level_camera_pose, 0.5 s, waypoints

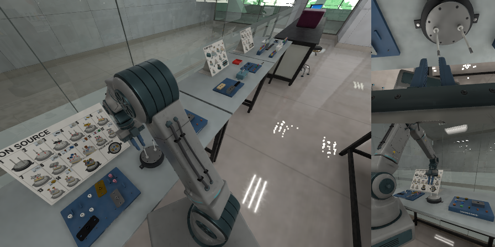R -219 539 383, 28 93 -22, 62 0 78, 19. Base. Camera 698, 0 71 70, 100 0 0
R445635346528593478562500578019 B500500500

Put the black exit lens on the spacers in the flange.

R424638309516598490555500583030
